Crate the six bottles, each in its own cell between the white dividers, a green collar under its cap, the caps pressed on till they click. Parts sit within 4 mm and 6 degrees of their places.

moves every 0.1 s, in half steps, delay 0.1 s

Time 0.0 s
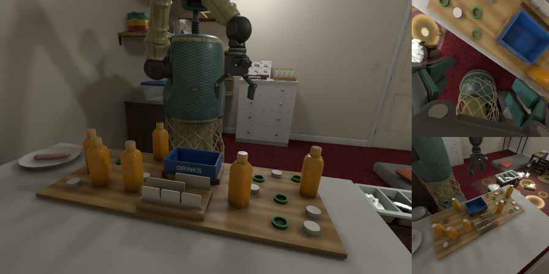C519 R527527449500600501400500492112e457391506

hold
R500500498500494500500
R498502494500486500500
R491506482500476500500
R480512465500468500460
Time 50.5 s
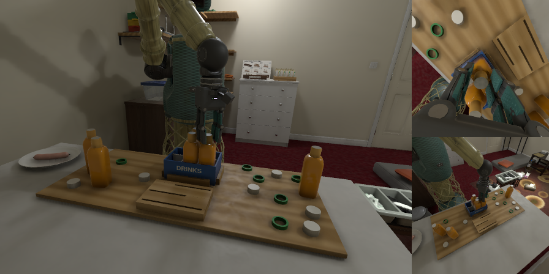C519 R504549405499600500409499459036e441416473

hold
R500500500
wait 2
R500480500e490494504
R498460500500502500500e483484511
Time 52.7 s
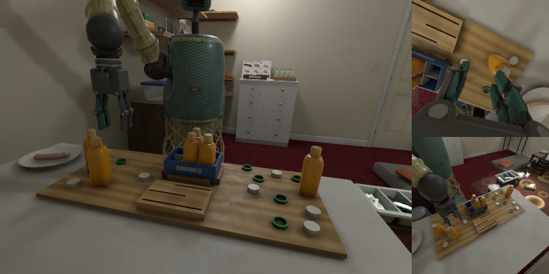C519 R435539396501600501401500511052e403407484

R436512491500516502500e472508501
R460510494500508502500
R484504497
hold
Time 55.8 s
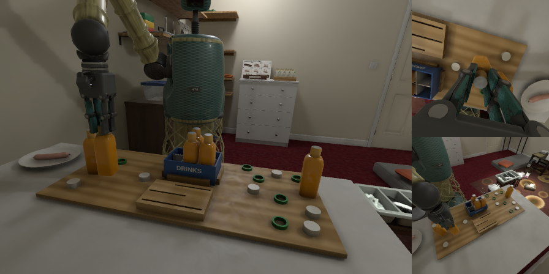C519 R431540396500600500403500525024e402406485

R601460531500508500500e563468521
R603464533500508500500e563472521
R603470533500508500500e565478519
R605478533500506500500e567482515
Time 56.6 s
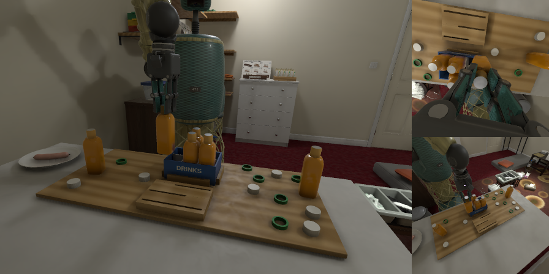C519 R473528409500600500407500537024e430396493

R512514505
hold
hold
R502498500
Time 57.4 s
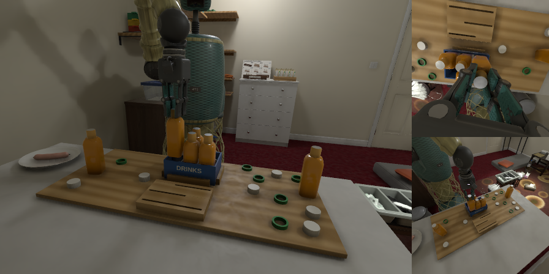C519 R478531410500600500407500538024e434397492

R504516504
R502520502
R500522500
R500524500
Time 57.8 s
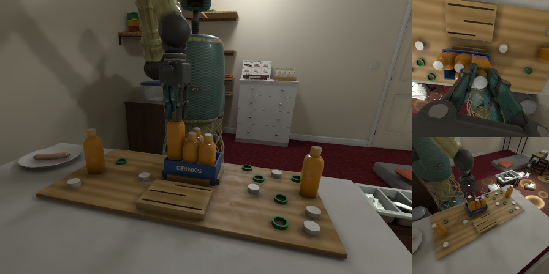C519 R479535411500600500408500539024e436398491

R500526500
R500528500
R500532500e505516484
R500534500e505518482
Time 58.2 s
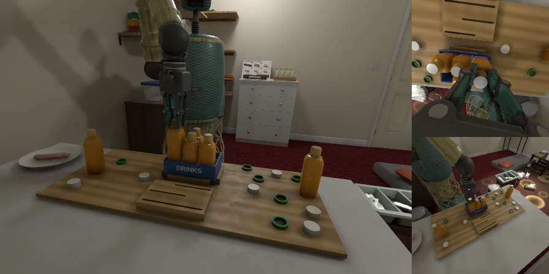C519 R478541411500600500408500539024e437400488

R500532500e507516482
R500528502e507512484
R500518502e506510490
R500510502500500502512e504506496
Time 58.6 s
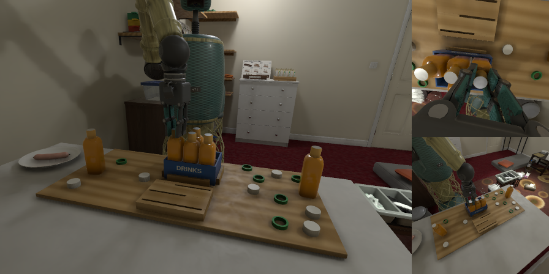C519 R478549411500600500408500539024e439404484

Re502502498
hold
R502500500
hold
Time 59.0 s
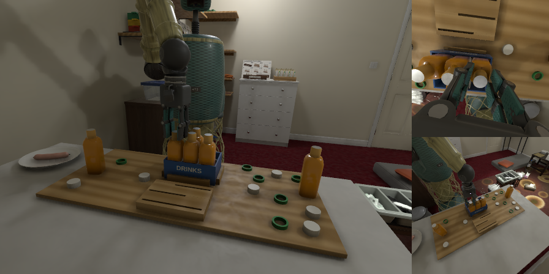C519 R478549411499600500408499539036e439405483

hold
hold
R500476500
R494456500500498500516
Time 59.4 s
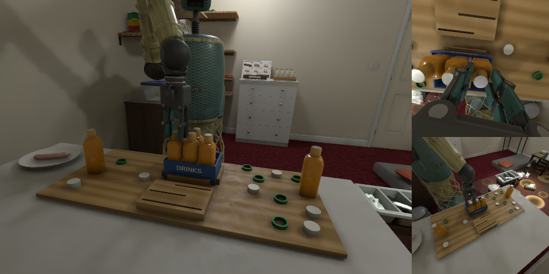C519 R478549411499600501408499539036e439405483

R472448501500496498500
R444458503500492500500
R416472502500492500500
R398484503500492500500
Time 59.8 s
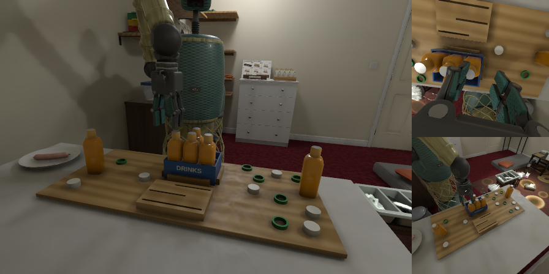C519 R470539411499600500406500535052e432400488

R390492503500492500500e413494514
R388498503502492500500e413498514
R388500503502494500500e419500514
R390502503500494502500e423502516
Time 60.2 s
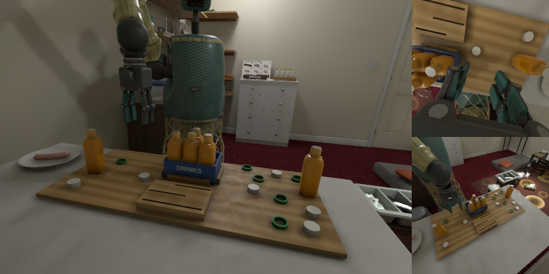C519 R446538412501600501404500530052e414398492

R390504505500494502500
R390508505500494502500
R394510503500494502500
R404510502500494502500
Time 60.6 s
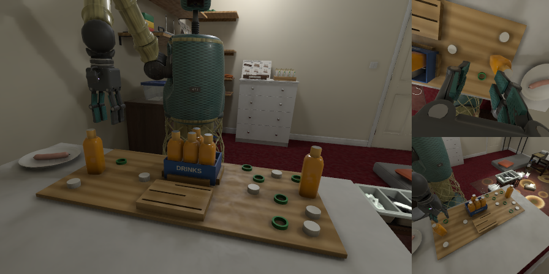C519 R422540413500600500403500525052e397399496

R428510503500494502500e448514508
R454510502e464512502
R478508501e488506499
Re502500498
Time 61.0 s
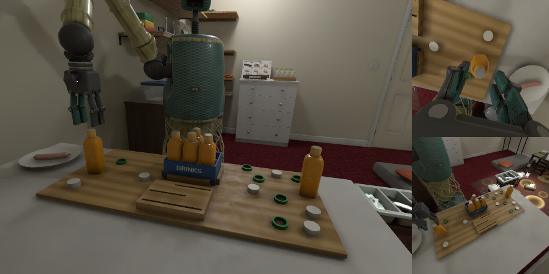C519 R408542413500600501402500522052e385402498

R504498500500500500500
hold
R500502500
R504512498
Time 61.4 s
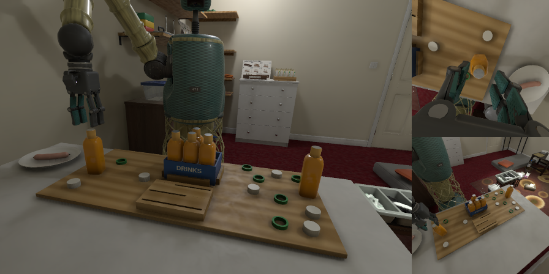C519 R408542413500600501402500522052e385402498

R508522498
R506532498
R502536500
R500530500
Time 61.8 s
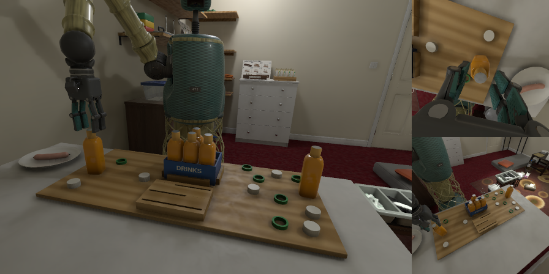C519 R409548413500600501402500522052e386404495

R502518500
R502508502
hold
hold
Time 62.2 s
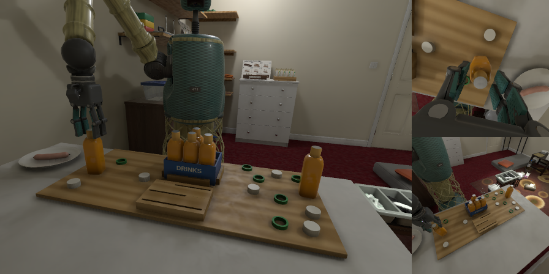C519 R409551413500600501402500522052e387406492

R500500500500500500460
R502500500500500500460
R502500500500500500460
R502498500500500500475
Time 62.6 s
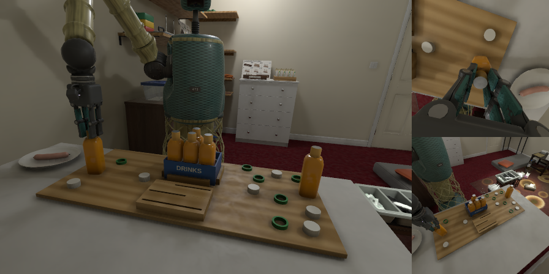C519 R409551413500600501402500522024e387406492

hold
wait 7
R504476500
R510454502500504500500
R530434505500508500500
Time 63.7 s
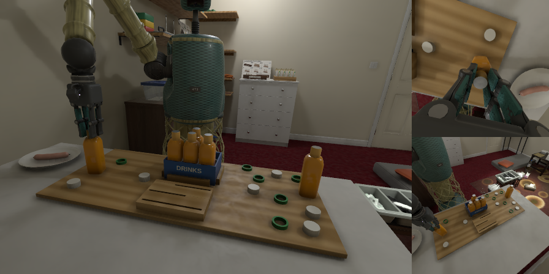C519 R410550413500600501402500522024e387405493

R552422510500510500500
R566418511500508502500e538460540
R574420511500508500500
R578426512500508500500
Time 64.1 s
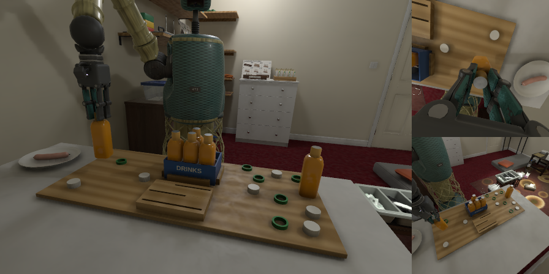C519 R419535415500600501404500528024e393397500

R579428514500506500500
R583432514500506500500
R585436514500506498500
R587442514500508500500e547478522
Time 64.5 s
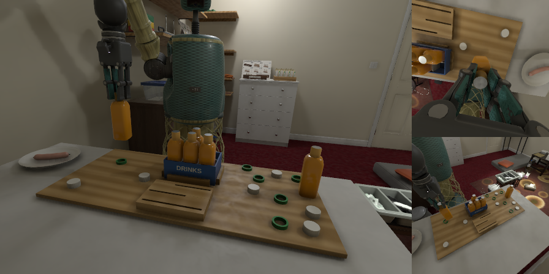C519 R436519417500600500406500533024e404389508

R591446514500508500500e549480520
R597456514500508498500
R599468515500508498500
R599490515500508500500
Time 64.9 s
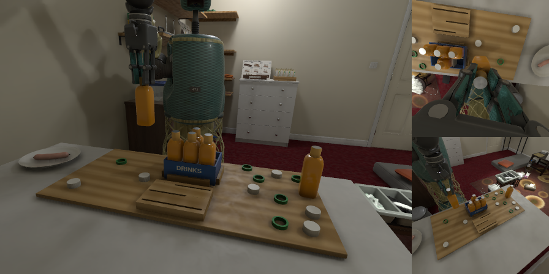C519 R456508420500600500408500538024e416385512

R597514516500508500500
R583546514500508500500
R562572509500508500500e554522462
R538586506e536528454
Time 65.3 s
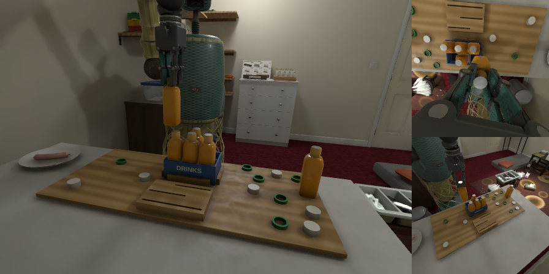C519 R476511423499600500410499544024e432385511

R518586503500502498500e528528455
R508566502
R502544502
R500520502
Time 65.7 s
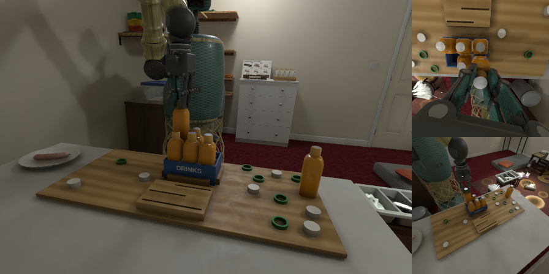C519 R481528424500600501411500546024e439390503

R498506502
hold
hold
R500504500
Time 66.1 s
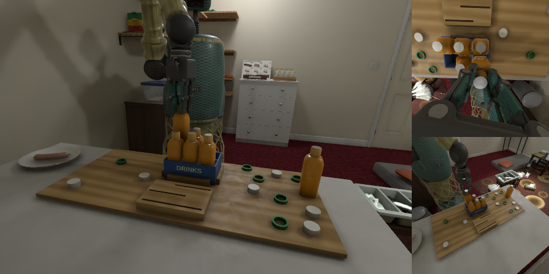C519 R481531424500600500411500546024e440391501

R500510500498498500500
R500516502
R500518502
R502522500
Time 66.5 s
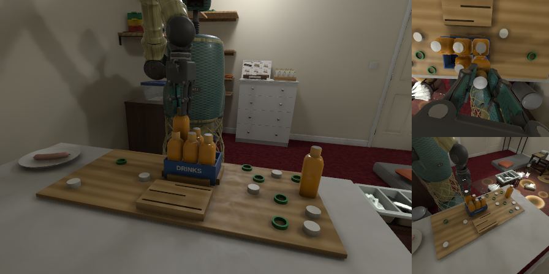C519 R481534424500600500411500545024e440392500

R502524500
R500526500
R500528500
R500532500
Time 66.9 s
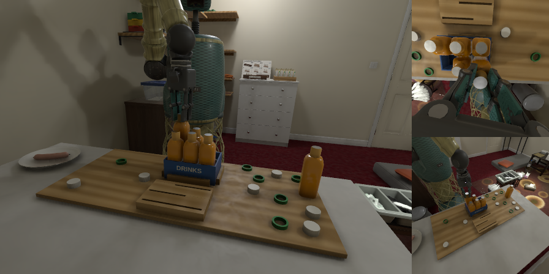C519 R481539424500600500411500545024e442394497

R500534500
R500532502
R500528502
R500518502
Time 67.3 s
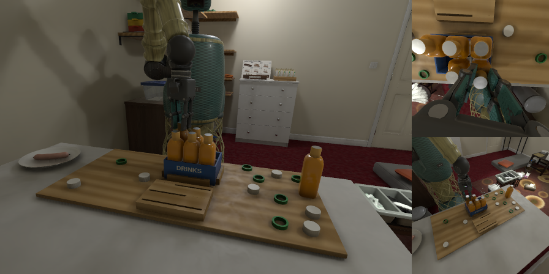C519 R481546424500600500411500545024e444397493

R500512500500500500512
hold
hold
R502498502
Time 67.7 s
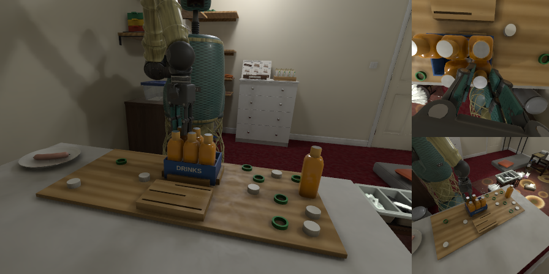C519 R481550424500600500411500545037e445399491

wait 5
R500500500
hold
hold
R500478500e488490509
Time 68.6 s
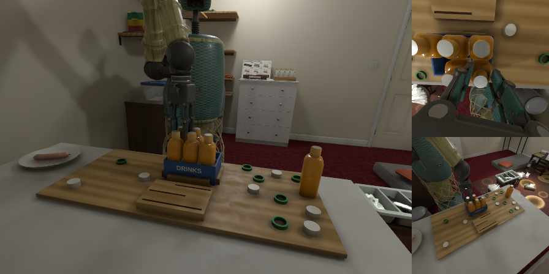C519 R481550424500600500411500545036e445399491

R504456500e483482521
R524448493500494500500
R549456482500490500516
R577470470502490500500
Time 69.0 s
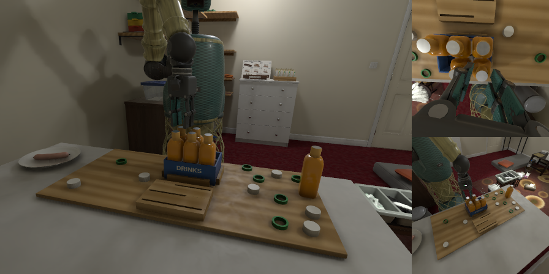C519 R483542424500600499410500544036e443396495

R596482464502492500500
R606490463500492500500
R606494463500492500500e557534475
R606496463500494500500e555538472
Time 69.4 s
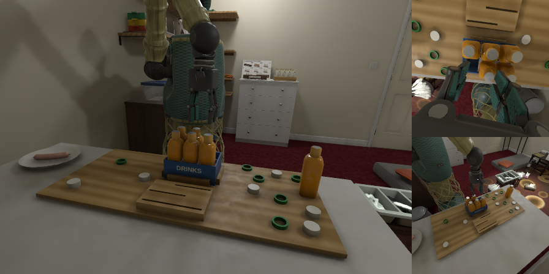C519 R502537417500600500407500538052e453400492

R604500461500494500500
R604502461498494498500
R604502463498494498500
R606504465500494498500e544558464
